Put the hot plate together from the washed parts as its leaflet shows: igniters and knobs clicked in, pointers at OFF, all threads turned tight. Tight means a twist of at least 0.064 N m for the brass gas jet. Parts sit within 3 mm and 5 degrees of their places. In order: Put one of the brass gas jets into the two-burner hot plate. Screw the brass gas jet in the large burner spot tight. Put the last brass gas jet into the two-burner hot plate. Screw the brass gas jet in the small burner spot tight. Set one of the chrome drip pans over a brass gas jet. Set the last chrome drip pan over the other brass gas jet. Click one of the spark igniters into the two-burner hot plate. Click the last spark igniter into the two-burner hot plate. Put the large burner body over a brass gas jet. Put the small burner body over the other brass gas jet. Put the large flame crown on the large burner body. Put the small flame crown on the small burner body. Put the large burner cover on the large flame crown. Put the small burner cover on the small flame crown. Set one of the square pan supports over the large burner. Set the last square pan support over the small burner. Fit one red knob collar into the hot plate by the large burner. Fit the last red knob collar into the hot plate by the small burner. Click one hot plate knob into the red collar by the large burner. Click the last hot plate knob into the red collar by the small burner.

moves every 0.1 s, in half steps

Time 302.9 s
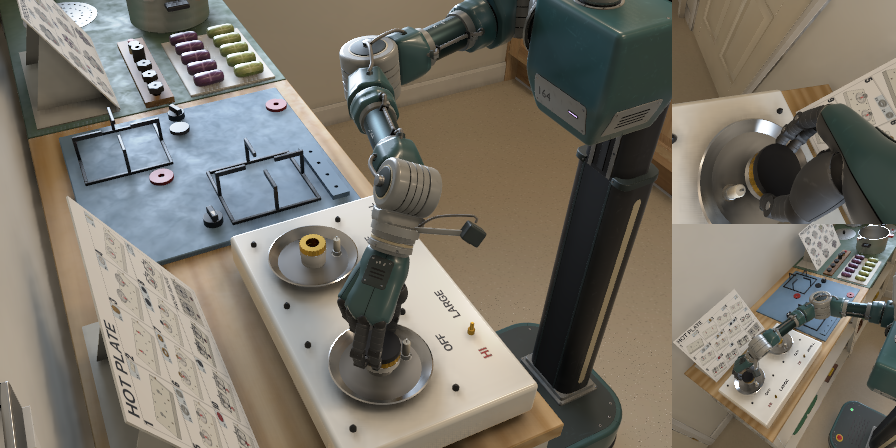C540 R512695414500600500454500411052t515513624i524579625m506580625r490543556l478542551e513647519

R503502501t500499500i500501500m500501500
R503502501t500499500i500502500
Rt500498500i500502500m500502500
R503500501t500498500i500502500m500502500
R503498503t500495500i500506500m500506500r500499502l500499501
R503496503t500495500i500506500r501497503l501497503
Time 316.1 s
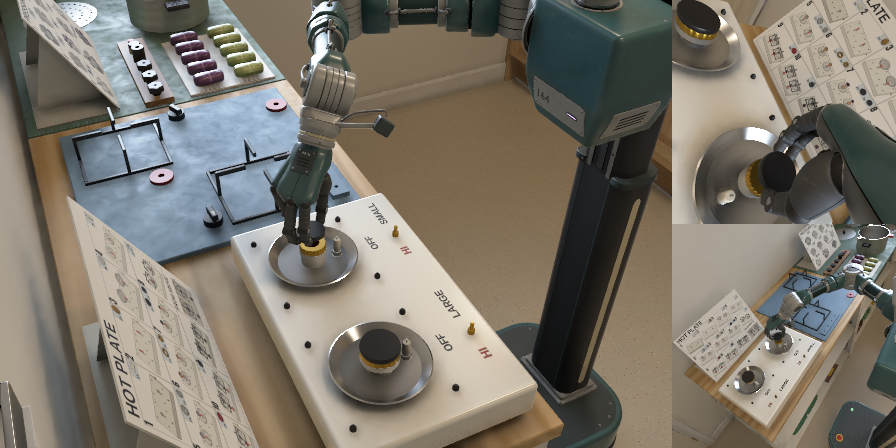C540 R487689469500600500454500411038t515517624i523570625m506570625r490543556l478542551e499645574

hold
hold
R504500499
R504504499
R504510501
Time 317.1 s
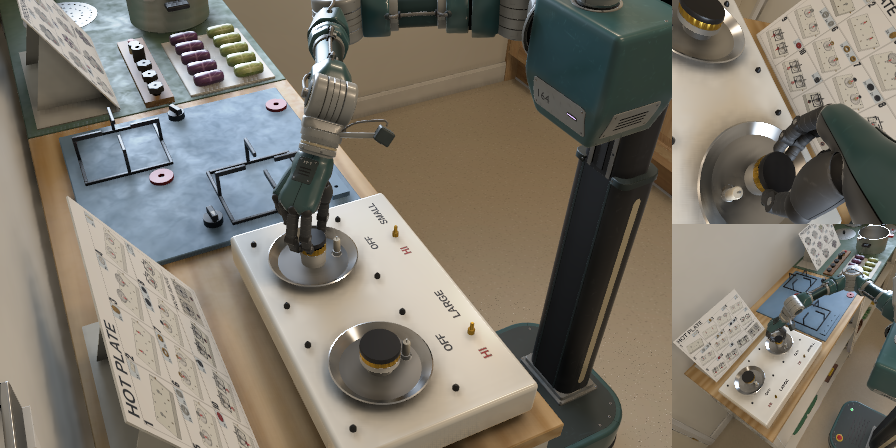C540 R487694469500600500454500411038t515517624i523570625m506570626r490543556l478542551e500647574

R502502499
R504500499
hold
hold
R504500499
R504502501t501512498i500495499m500495498
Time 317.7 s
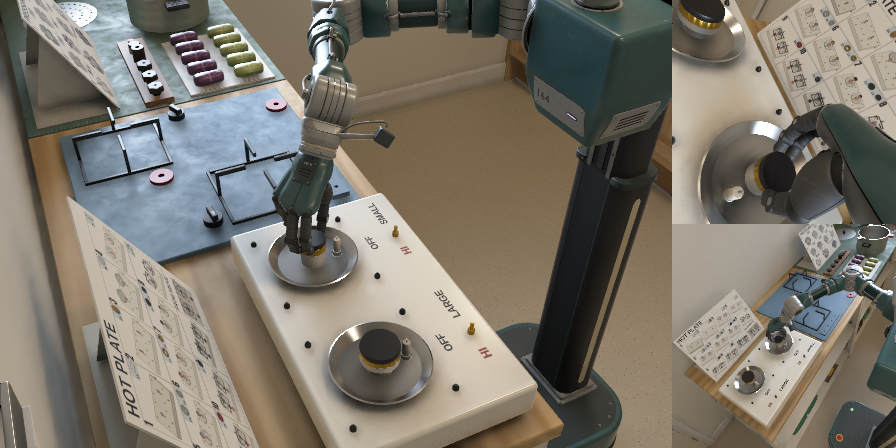C540 R487694469500600500454500411038t515517624i523570625m506571626r490543556l478542551e500647574

Rt500504500i500498500m500498500
Rt500499500i500501500m500501500
R502500499t500498500m500501500
Rt500498500i500502500m500502500
R504500501t500498500i500502500m500502500
R506498504t500495500i500507500m500507500r500499501l500499501
Ri500509500m500509500r500499502l501497503
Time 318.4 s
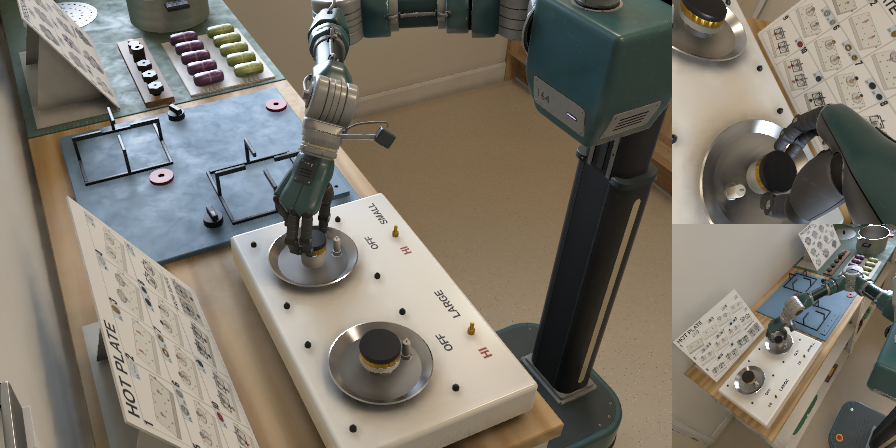C540 R487695470500600500454500411047t515513625i524574625m506575626r490543556l478541551e500647575

Rt500499500r500498506l500499504
Rm500503499r500499504l500499503
Rl501500505
R504496499r500498503
R504488499r500498503l501500504
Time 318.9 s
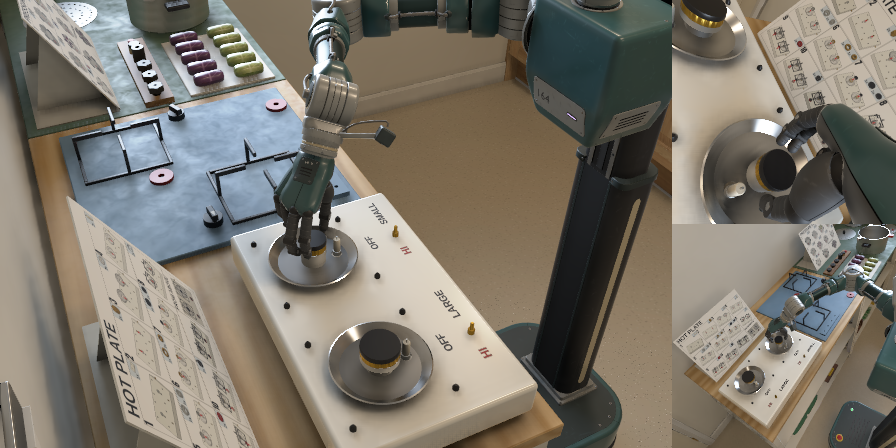C540 R487694470500600500454500411055t515512625i524581625m506581625r490540562l479539557e500647575

R501476502500498500500r500499503l500500502
R495468516500494500500
R487466538498490501500r500501501l500500501
R478476566496480501500r500501501
R469490590494472502500r500501501e524504591
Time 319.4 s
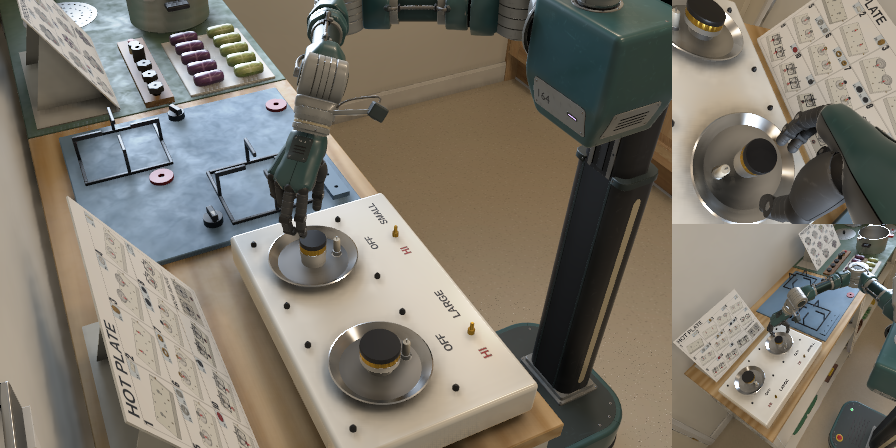C540 R484688478499600499461498408055t515512625i524581625m506582625r490540565l479539560e501645584

R462504607492468502500r500500501e532508603
R459510612492468502500e539514599
R456514611492466501500e541522586
R456512609492466501500e537514568
R456518611492466501500
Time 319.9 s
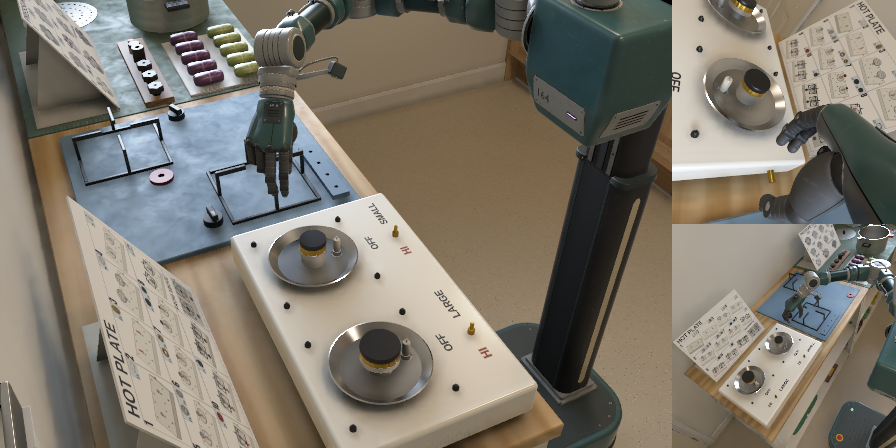C540 R472690506499600491490491401055t515512625i524581625m506582625r490540566l479539560e510648607

R457516613492466501500
R459518612494466500500
R458516610494466500500
R456516611494464500500e503508501
R456518609493466498500e494504489
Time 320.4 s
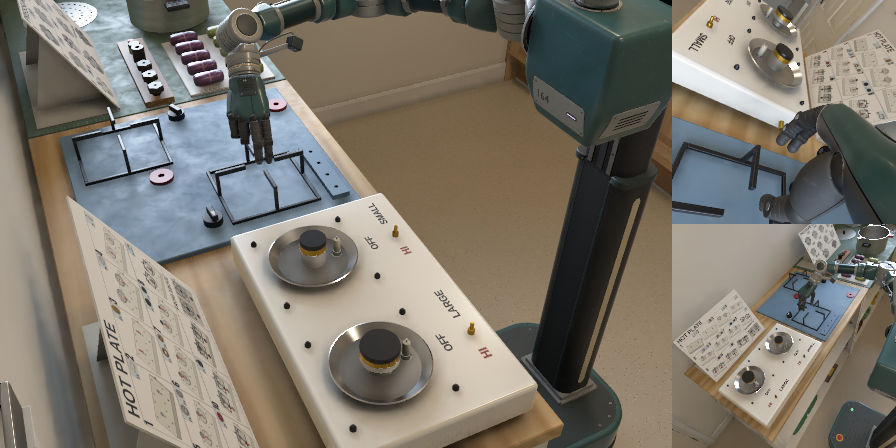C540 R460695536503599484520484403055t515512625i524581625m506582625r490540566l479539560e516652615

R461526599493470498500
R469532586496472499500
R479532559497480499500
R488526533500488500500
R498516513
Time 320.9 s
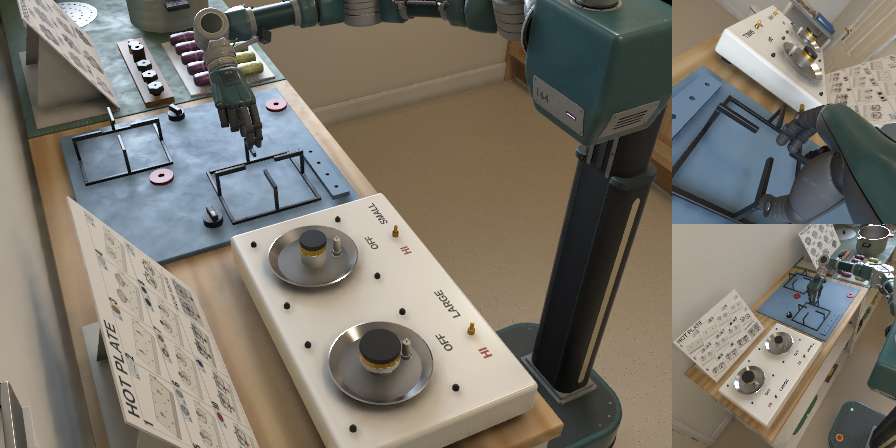C540 R453702555508598480538478410055t515512625i524581625m506581625r490540566l479539560e513655610

hold
hold
Rt501501500
hold
Rt500498500i499504501m500495499
Rt500490501i497512501m499482489
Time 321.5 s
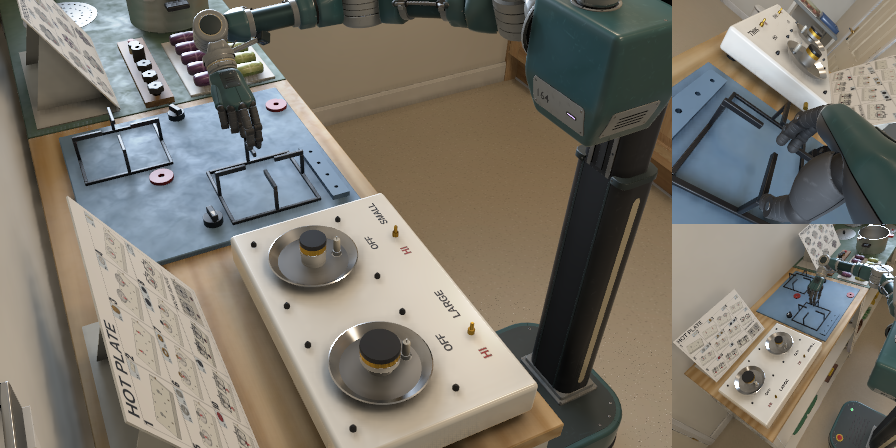C540 R452703556508598481540479411055t515512625i523582626m506581625r490540566l479539560e513655609

Rt500482500i494518500m499469472
Rt501479498i494519497m500470459
Ri495512497m501482466
Rm501494482
Rm501498493
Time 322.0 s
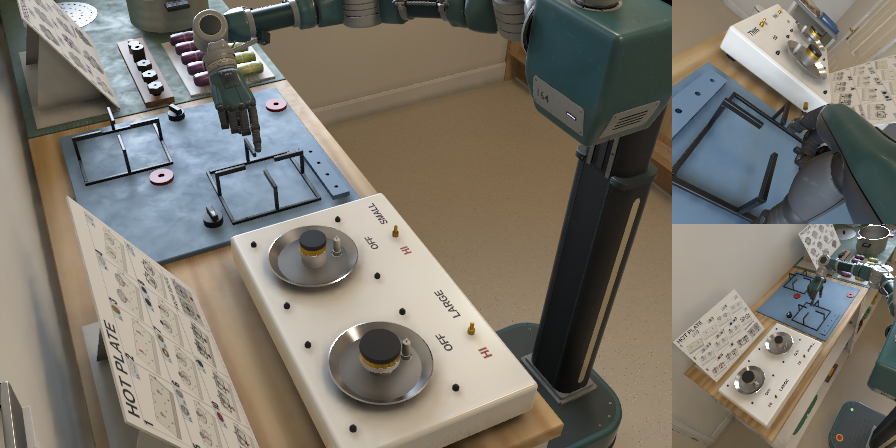C540 R452703556508598481540479411071t515489623i516606624m506544580r490540566l479539560e513655609

Rt500499500m500499494
Rt500507501i500497501
Rt500513502i500492502
Rt500515501i500489502
Rt499505500i499487501
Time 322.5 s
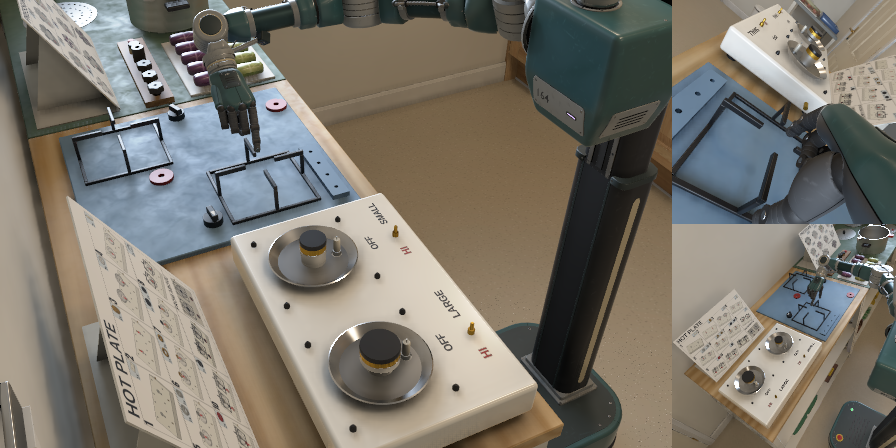C540 R452703556508598481540479411056t516500625i516598626m506543574r490540566l479539560e513655609

Rt499503500i499496500
Rt500502500i500497500
Ri500501500
Rt500506500i500495500m500500499r500500499l500500499
Rt500501500i500498500m500500501r500501500l501500500
Rt500503500i500497500m500501500
Rt500498500i500500499m500500501r500500501l500500501
R502500499t500503500i500498500m500500499l500500499
Rt500498500i500501500m500500501l500499500
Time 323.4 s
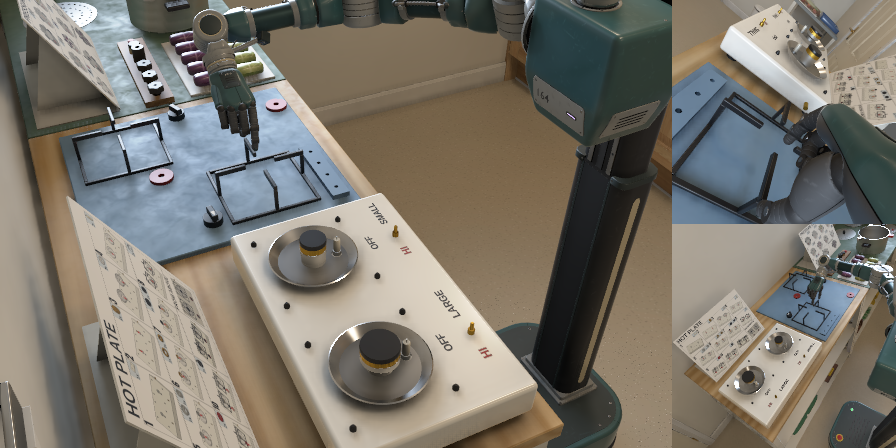C540 R452703556508598481540479411045t515506625i515588625m506543574r490540566l479539560e512655609

R504500499
hold
R504500499
Rm500500499l500501500
hold
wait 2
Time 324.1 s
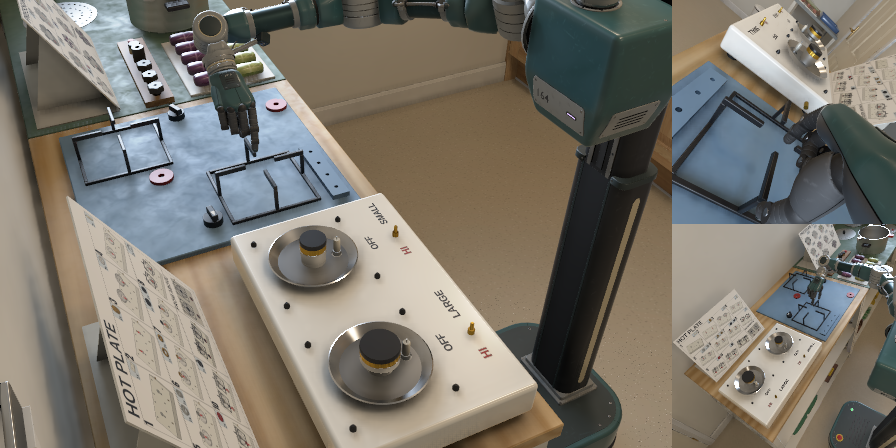C540 R452704556508598481540479411047t515505625i515589626m506544574r490540566l479539560e512655609

R504512499e497500490
R504524501e497500490
R504528501e494508489
R504522501t500501500i500499500
R504512499t500507500i500493500
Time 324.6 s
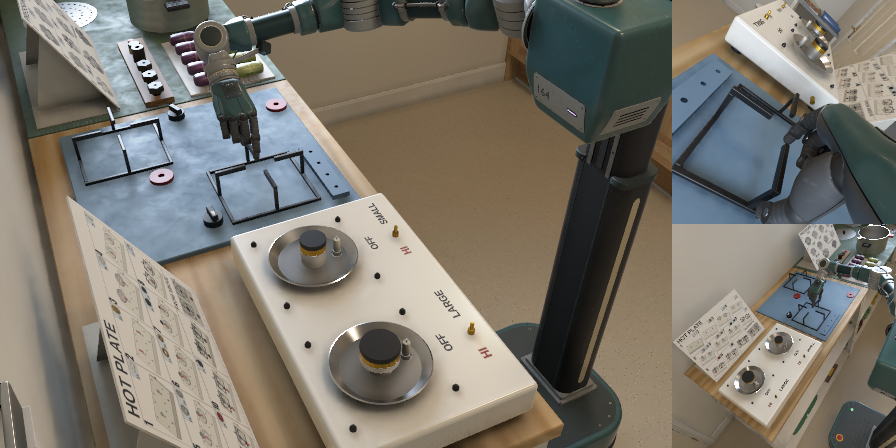C540 R452709556508598481540479411046t515505625i515589626m506544574r490540566l479539560e512656608

R503504497t500510500i500490500
Rt500510500i500490500
Rt500504500i500496500
Rt501518498i502483498m500500498r500500497l500500498
Rt502531494i503470494m500500497
Rt502535492i503466492m500500497r500500497l501500497
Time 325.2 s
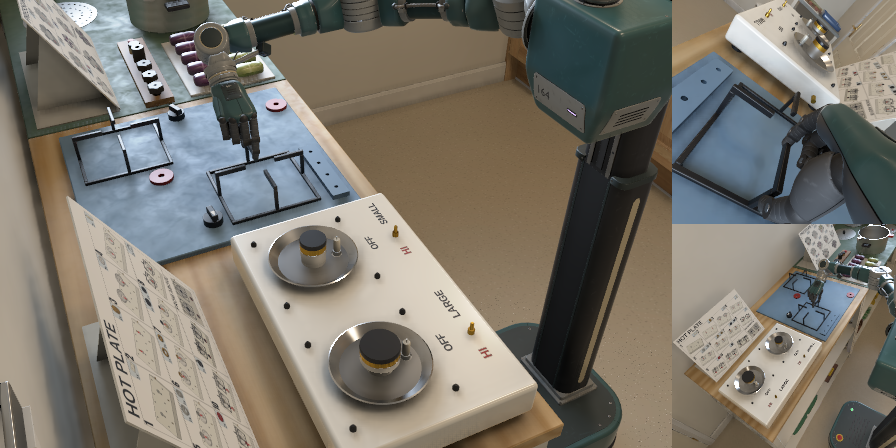C540 R452710556508598481540480411037t515511624i515582625m506544571r490540564l479539558e512657608

R504498499t502538491i503463491m500500497r500500497
Rm500500497r500500497l501501497
Rt503537491m500500497r500500497
Rm500500497r500500497l500500498
R504496499m500500497r500500497l500500498
hold
Ri506463491m500500497r499501498l500501498
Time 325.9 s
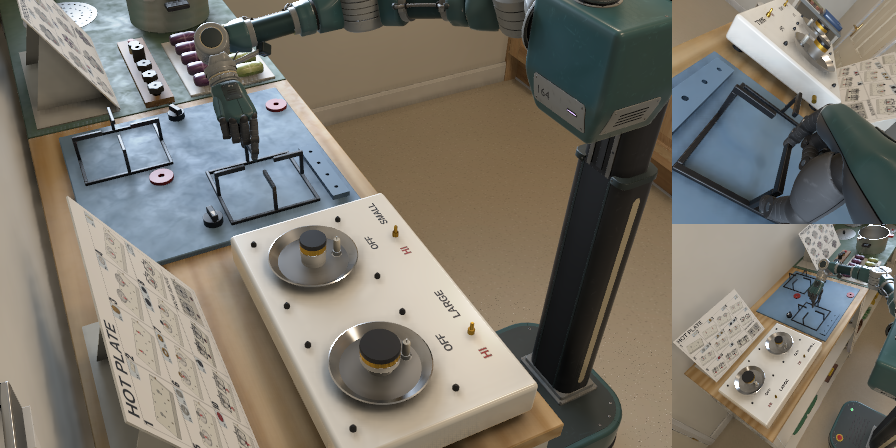C540 R452710556508598482540480411037t514511624i513582625m506544566r491540558l479540553e512656608

hold
hold
R504486499t502537491m500501499r500501499l500501499
R504472499
R504448499
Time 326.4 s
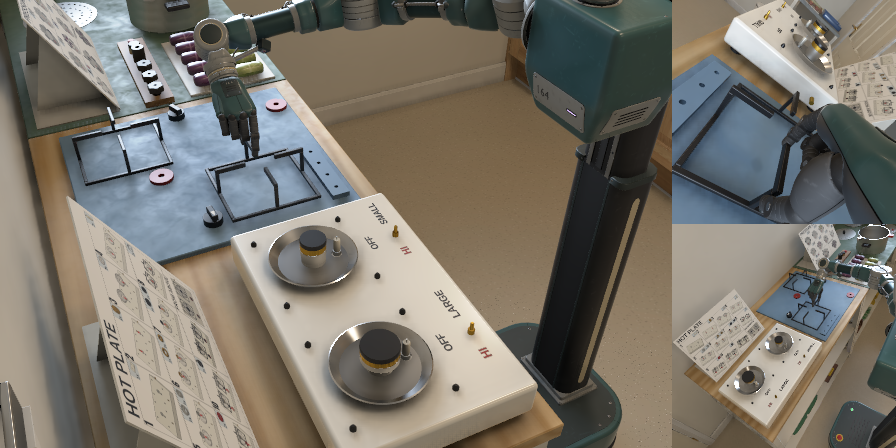C540 R452707556508598482540480410038t514511624i515582626m506545563r490541557l478542551e513656608

R507430496r500502499l500500499
R511414484
R516410465
R527418441e493476498
R535430419e491480492
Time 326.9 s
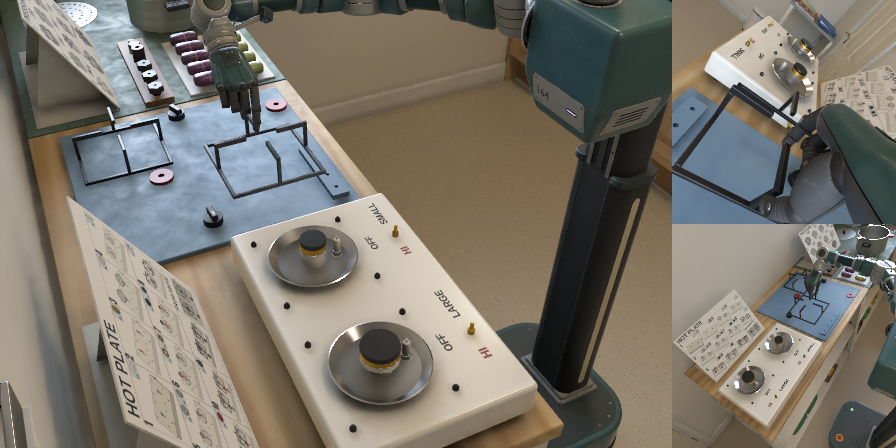C540 R456686547508598482540481410038t514511624i515582626m506545563r490543556l478542551e513650611

R542442404e489486487
R546450396e487492481
R547458392e482496472
R548464390e481498466
R548474390497500499500t504537491e478502459
